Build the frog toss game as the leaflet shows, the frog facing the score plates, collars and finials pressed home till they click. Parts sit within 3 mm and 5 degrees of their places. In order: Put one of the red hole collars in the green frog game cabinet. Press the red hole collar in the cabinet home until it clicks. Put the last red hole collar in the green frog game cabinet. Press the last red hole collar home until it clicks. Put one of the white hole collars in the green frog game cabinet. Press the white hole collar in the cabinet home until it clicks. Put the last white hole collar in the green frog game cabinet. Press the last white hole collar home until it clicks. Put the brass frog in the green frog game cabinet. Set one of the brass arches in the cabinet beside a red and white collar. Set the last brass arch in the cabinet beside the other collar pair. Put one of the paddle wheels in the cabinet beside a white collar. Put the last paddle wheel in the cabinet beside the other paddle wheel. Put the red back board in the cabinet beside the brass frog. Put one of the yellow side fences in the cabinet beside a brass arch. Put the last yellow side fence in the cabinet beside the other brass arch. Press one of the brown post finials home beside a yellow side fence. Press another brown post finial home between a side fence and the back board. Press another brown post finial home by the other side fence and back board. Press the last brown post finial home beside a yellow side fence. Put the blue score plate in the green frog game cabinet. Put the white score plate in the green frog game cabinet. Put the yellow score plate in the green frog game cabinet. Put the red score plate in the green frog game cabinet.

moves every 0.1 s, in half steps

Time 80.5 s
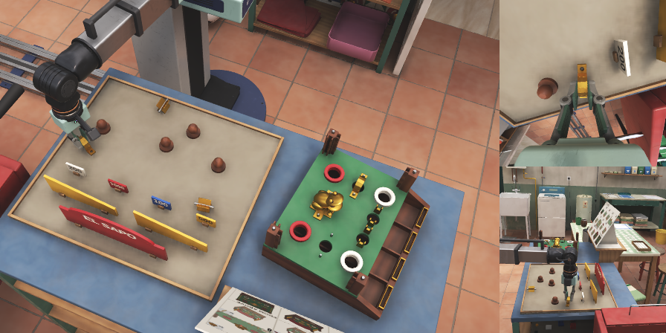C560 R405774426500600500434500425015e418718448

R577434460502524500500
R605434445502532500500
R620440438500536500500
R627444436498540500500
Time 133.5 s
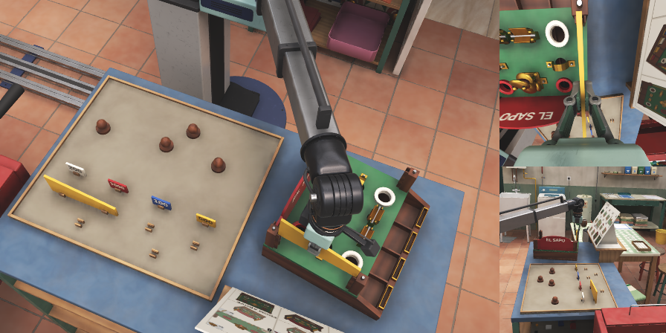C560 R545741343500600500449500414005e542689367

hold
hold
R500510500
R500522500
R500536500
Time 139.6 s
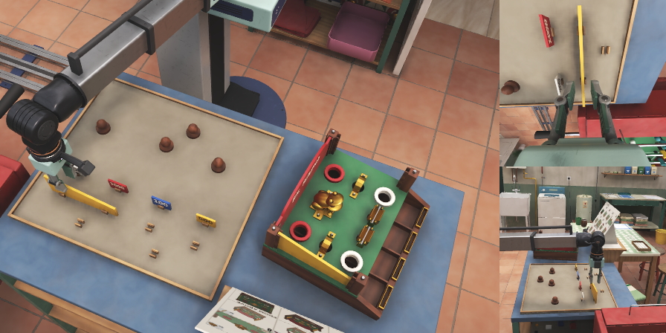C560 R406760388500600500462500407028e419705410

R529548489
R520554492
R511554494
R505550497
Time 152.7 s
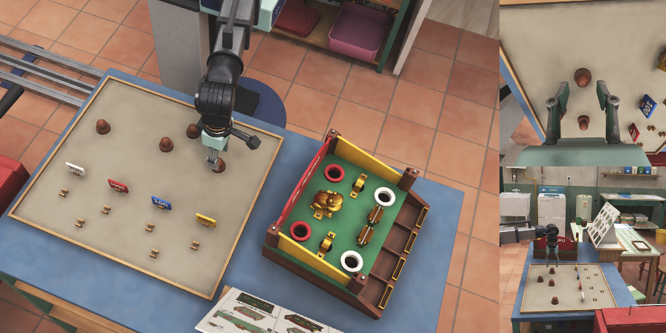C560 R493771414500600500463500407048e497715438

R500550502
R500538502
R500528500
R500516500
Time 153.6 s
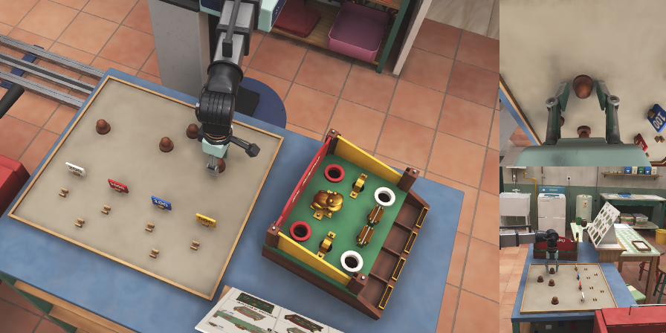C560 R493779414500600500462500407045e497722439

hold
hold
hold
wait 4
R500480500
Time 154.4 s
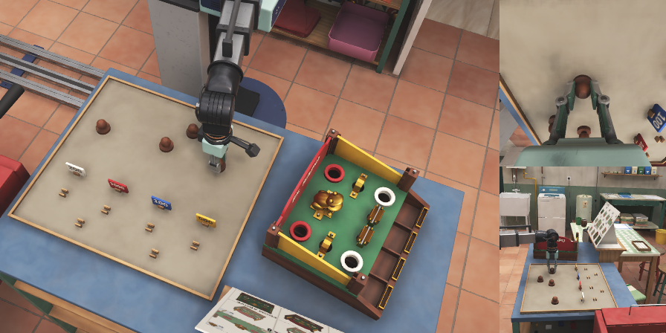C560 R493779414500600500462500407026e497722439

R502454498
R509416498
R517388495
R536370493
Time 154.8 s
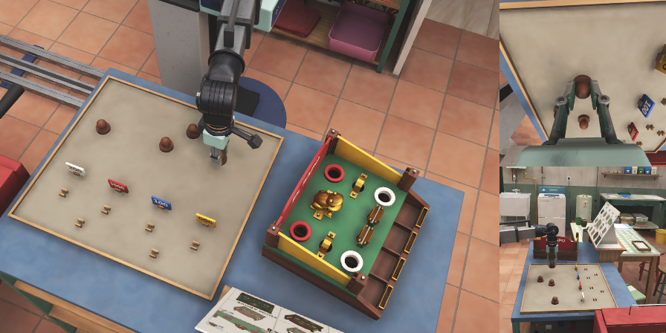C560 R494769413500600500463500407026e498711438

R555366491500498500500
R578372485
R596384480
R615402476502496500500
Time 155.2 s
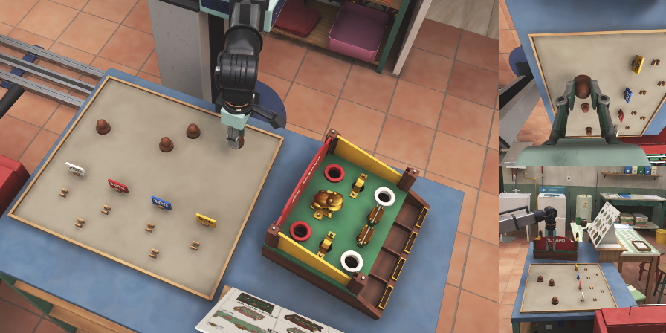C560 R506743411500600499463499407026e508692436

R627420474
R640438473500496498500
R645450470500496498500
R649464470500496498500
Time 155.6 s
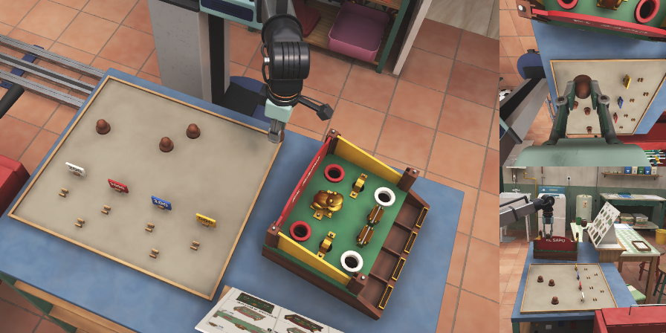C560 R530731407499600500466500406026e528681431

R651472469500496498500
R651482469500496498500
R651486469500496498500
R653492469500496500500
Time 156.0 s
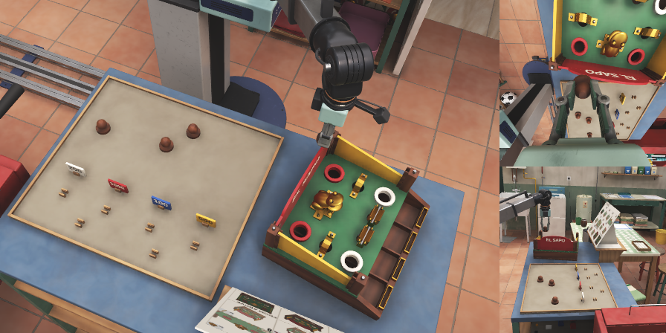C560 R556727401500600500468500405026e551677424

R653496469500496500500
R653502469498494500500
R651508469
R645518470500496498500
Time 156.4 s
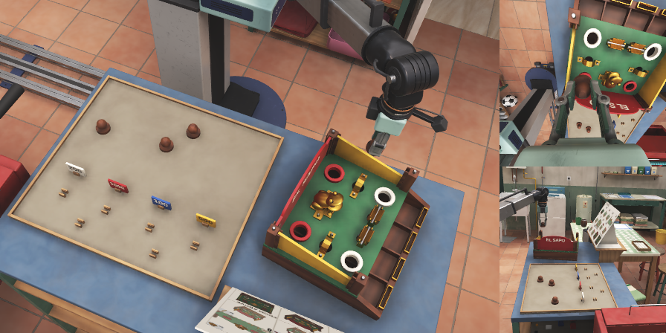C560 R580727397499600500471500404026e575677419

R634528474500496498500
R606538478
R578542485
R545542491
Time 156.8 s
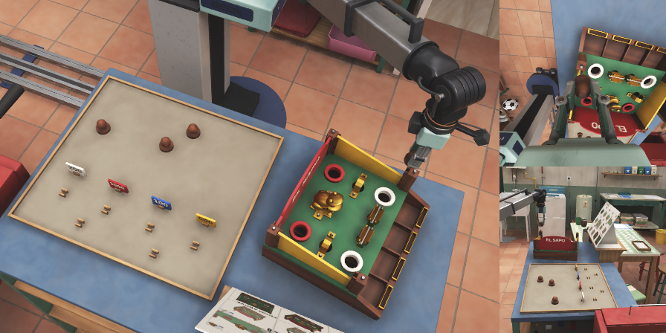C560 R604733392499600500472500404026e593682414

R523536496
R509528498
R504520499
hold
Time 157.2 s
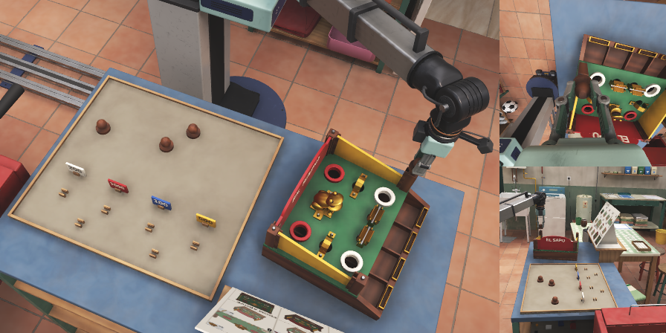C560 R607738392500600500472500404026e596687413

R500504500
hold
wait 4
R500504500
R500510500
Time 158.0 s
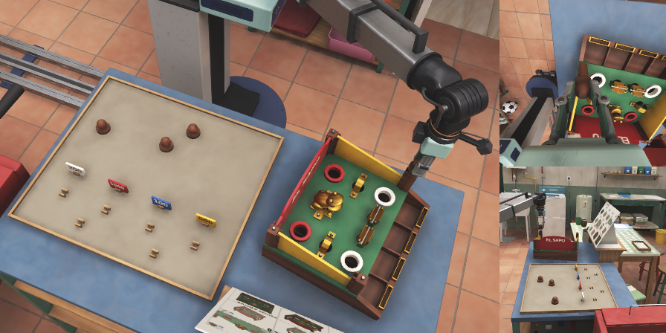C560 R607739392500600500472500404026e596687413

R500514500
R500514500
R500514500
R500516500
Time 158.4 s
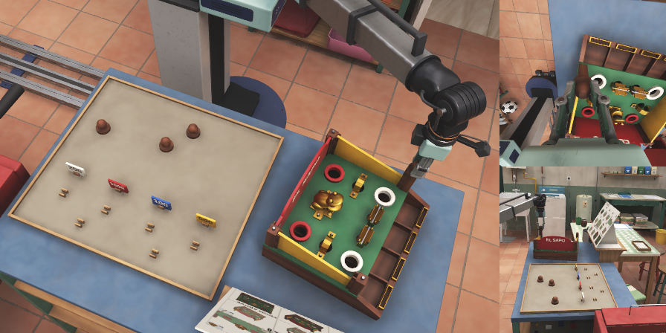C560 R607741392500600500472500404026e596689413

R500520500
R500524500
R500526500
R500532500
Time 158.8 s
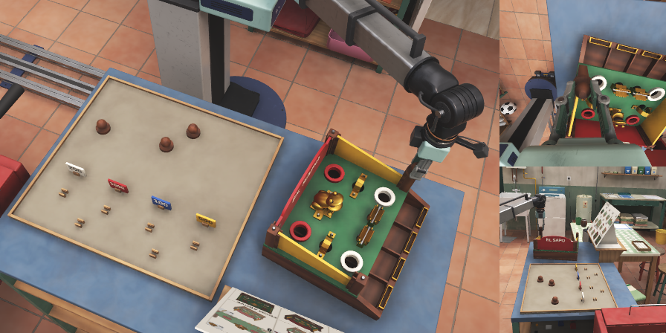C560 R607743392500600499473499404026e596691413

hold
R500528500
R500514500
R500502500
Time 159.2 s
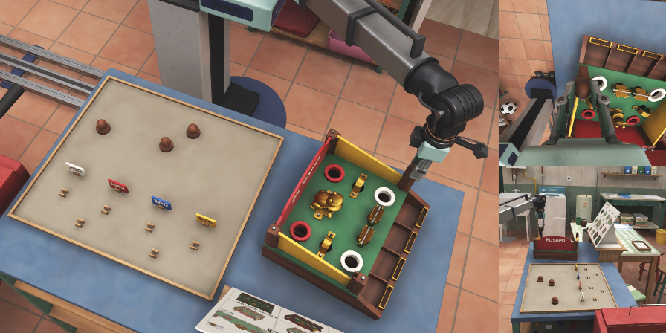C560 R607743392500600500472500404026e596691413

R500500500
hold
hold
R500500500500498500517
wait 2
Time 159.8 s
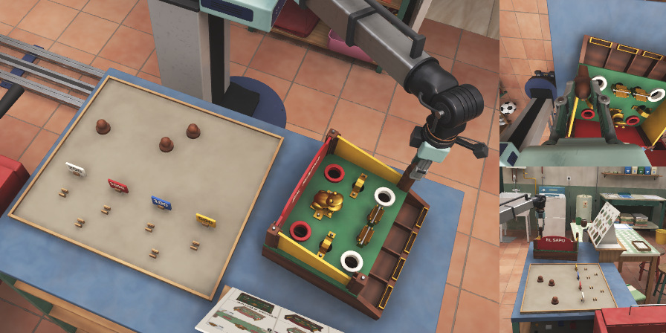C560 R607743392500600500473500404032e596691414

hold
R500496500
R500476500
R496450501
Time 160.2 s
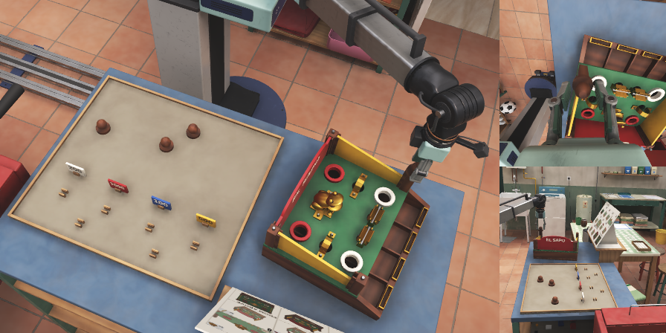C560 R607743392500600500473500404043e596690414

R478416508
R452398517500500500505
R412412533500498500500
R378444547502496500500
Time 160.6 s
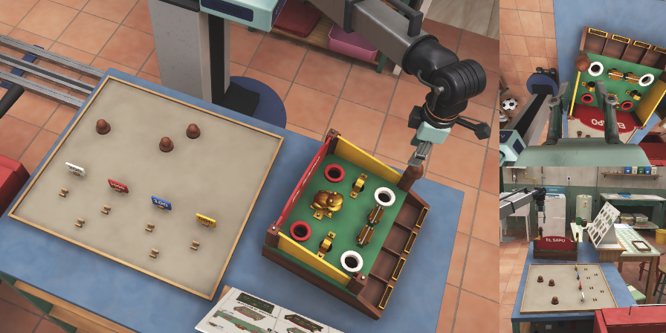C560 R600727394500600500474500404043e589676416

R356480555502496500500
R348504557500494500500
R348520557
R348530557500494502500
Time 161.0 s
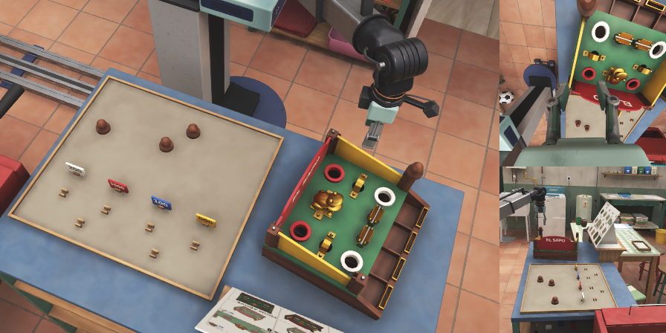C560 R573725404501600500477500403048e565676427

R350538558
R350542558502494502500
R352546556
R353548554500496500500
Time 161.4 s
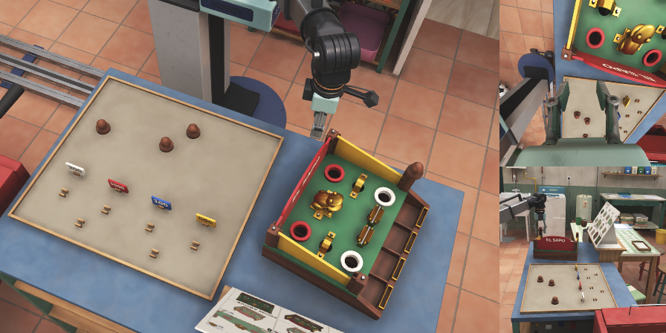C560 R546732414500600500480500402048e542683437

R355552555500496500500
R354554557500494502500
R354554557500494502500
R355556555
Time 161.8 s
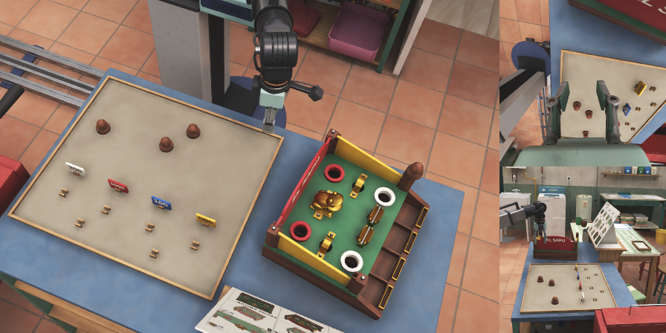C560 R520742423501600500483500402048e519691448

R355558553500496502500
R357562553502496502500
R359564553502494502500
R367566551
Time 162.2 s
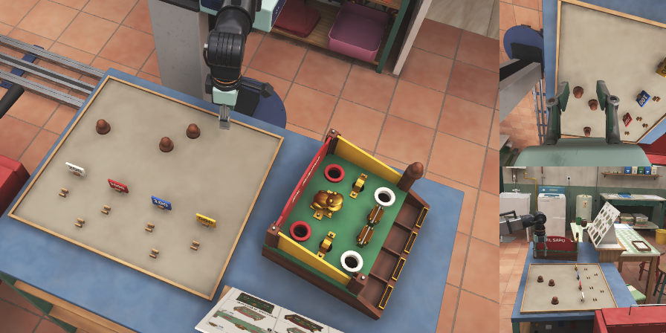C560 R498751431501600500485500401048e498701457

R387562543500496502500
R414556532
R441546521500498502500
R463536513
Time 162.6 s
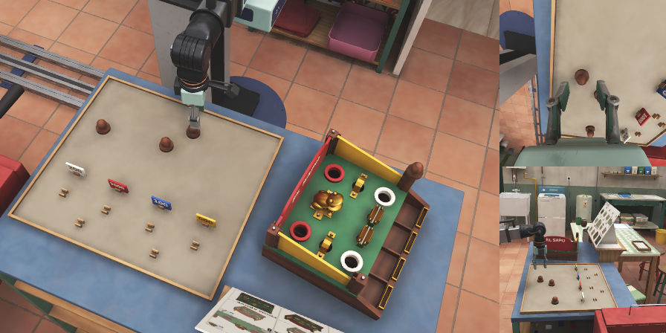C560 R478763439500600500487500401048e485709463

R480528506
R489520504
R496512501
hold
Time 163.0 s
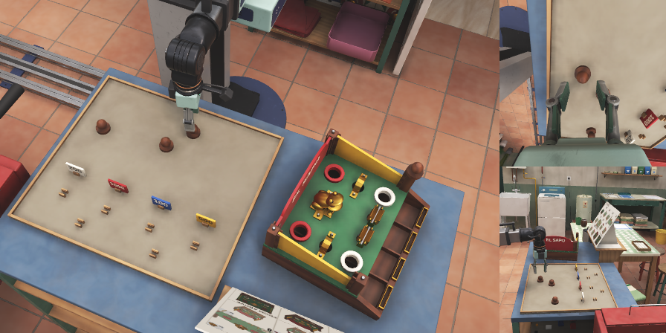C560 R475767440500600500488500401048e483712463

hold
hold
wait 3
R500522500
R500542500
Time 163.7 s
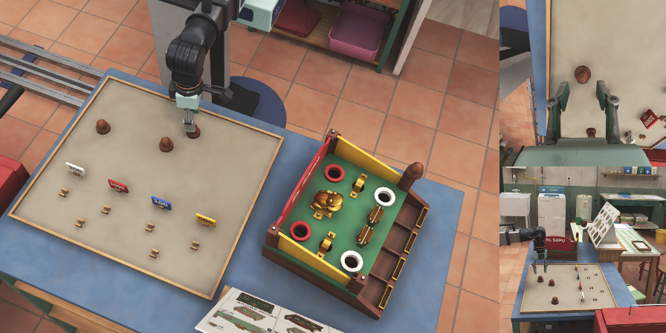C560 R475768440500600500487500401048e483713463

R500554500
R500550500
R500540500
R500528500
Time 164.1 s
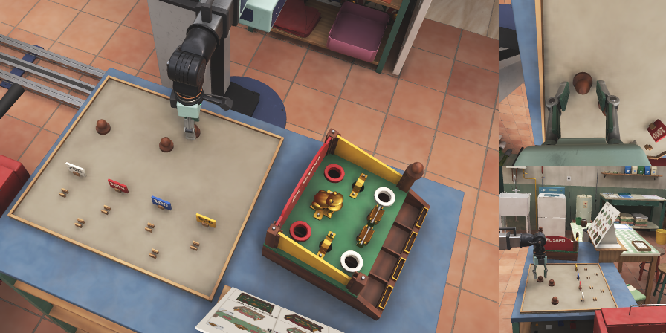C560 R475777440500600500487500401048e483720463

R500516500
hold
hold
R500500500500500500467
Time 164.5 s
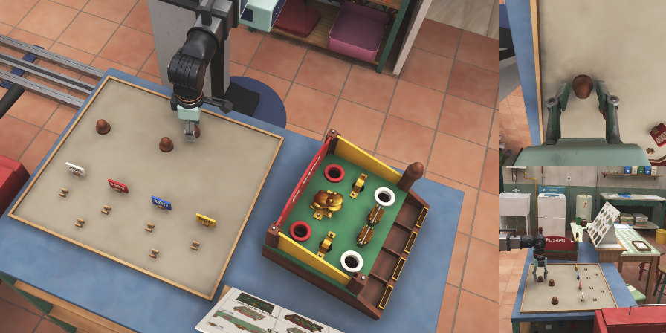C560 R475779440500600500487500401048e483722463

hold
hold
hold
hold
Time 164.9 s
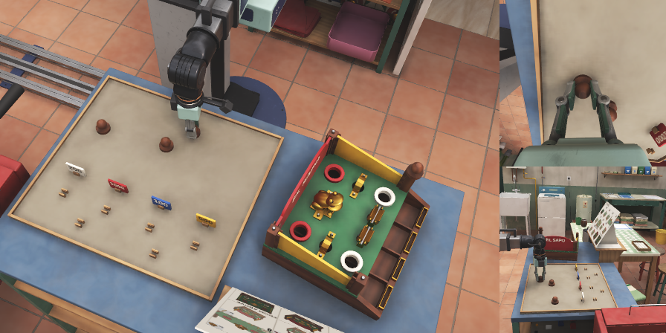C560 R475779440500600500487500401025e483722463

hold
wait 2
R502480500
R509456498500498500500
R532426492500496500500
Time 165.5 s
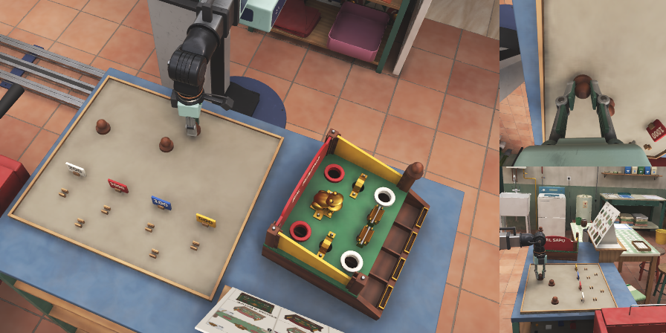C560 R476774440500600500488500401025e483719463

R558410485500492500500
R588406477500490500500
R610410471500486500500
R625420468500484498500
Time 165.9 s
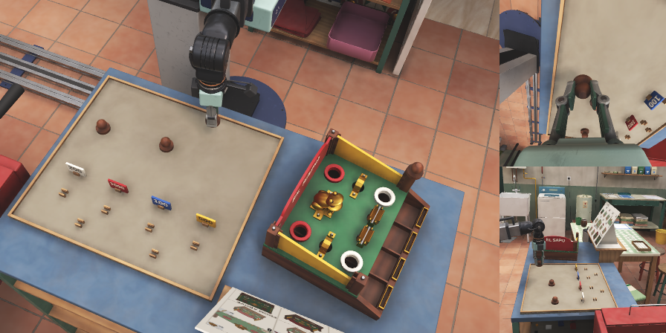C560 R489760436499600500493500400025e494707461

R631428467500484498500
R635434466500484498500
R638440464500484498500
R640444465500482498500
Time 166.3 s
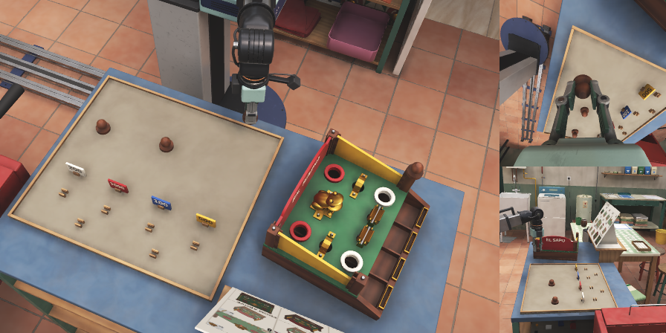C560 R515746430499600500505500400025e513696455

R640446465500482498500
R642450465500482498500
R642454463500482498500
R640462463500482498500
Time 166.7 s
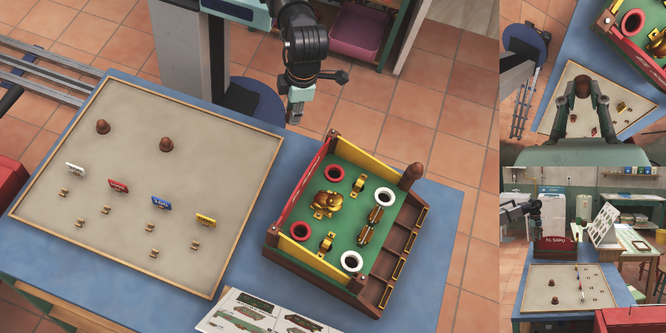C560 R540737424500600500516500401025e534688448

R631470465500484500500
R610486471500486500500
R586500478500490498500
R556514487500494498500
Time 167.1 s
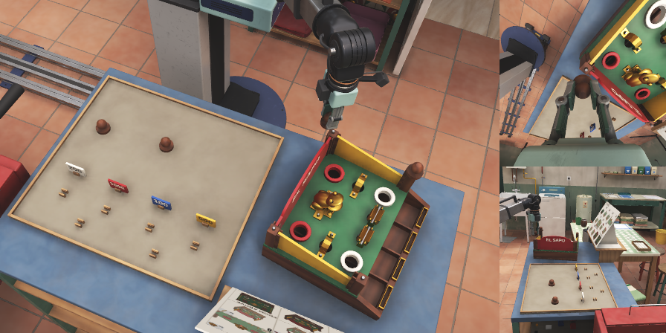C560 R559735419499600500524500403025e552685442

R532522492
R515522497
R504518499
R502510500498498500500
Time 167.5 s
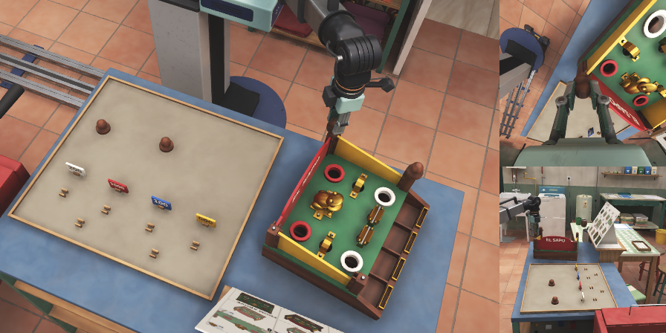C560 R562739418500600500524500403025e555688441

hold
hold
hold
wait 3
R500506500
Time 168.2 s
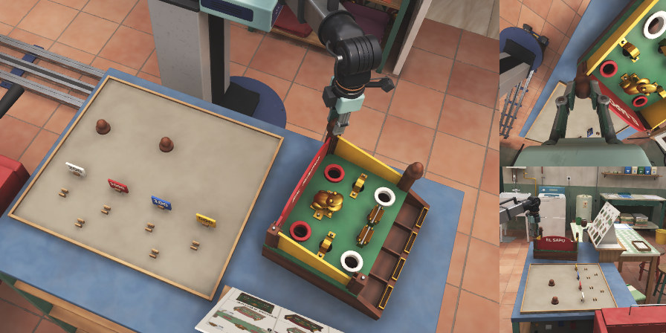C560 R562739418500600500525500403025e555688442

R500510500
R500514500
R500514500
R500514500
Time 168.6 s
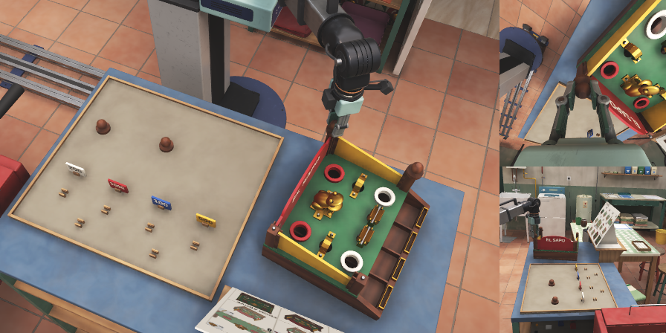C560 R562741418500600500525500403025e555690442

R500514500
R500518500
R500520500
R500522500
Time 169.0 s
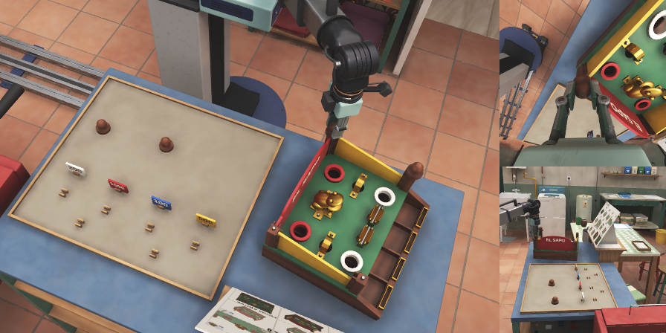C560 R562743418500600499525499403025e555692442

R500526498
R500526500
R500524500
R500512500
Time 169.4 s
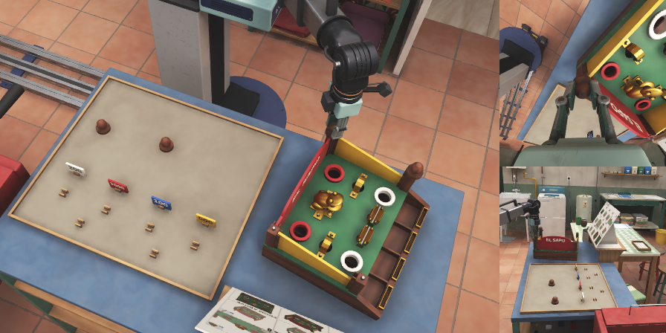C560 R562743418500600499525499403025e555692442

R500502500502500500500
R500500500
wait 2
R500500500500500500517
hold
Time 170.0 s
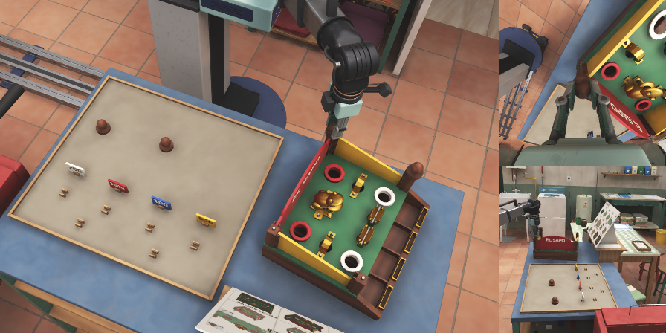C560 R562743418500600500525500403025e555692442

hold
hold
hold
hold
R500496500
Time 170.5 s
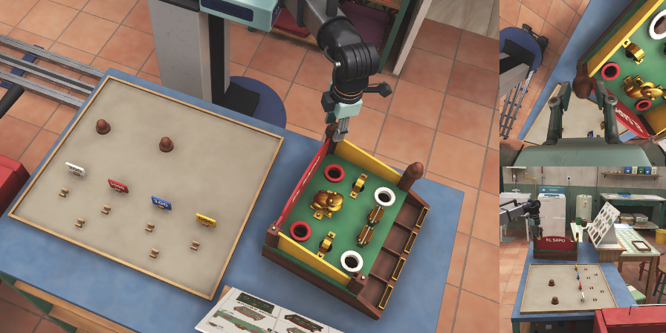C560 R562743418500600500525500403043e555692442

R500478500
R496458499
R473436503500502500500
R442432507500502500505
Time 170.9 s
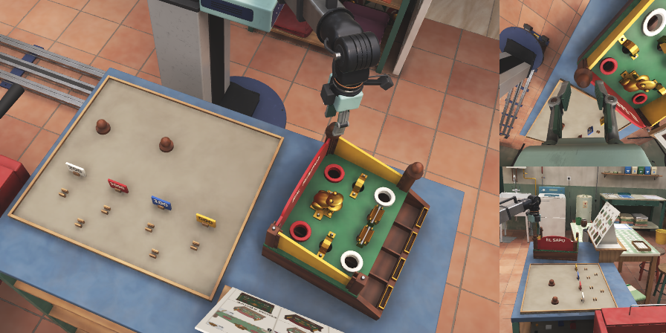C560 R561737418500600500525500403043e554687442

R400456511500504500500
R373492515
R358522517502504500500
R356538516502504500500
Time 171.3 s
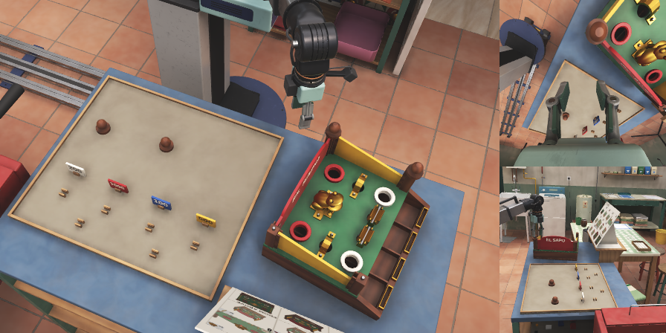C560 R537734421500600500522500403048e537684444

R356548516500504500500
R356554516500504502500
R358558517500506502500
R360560515
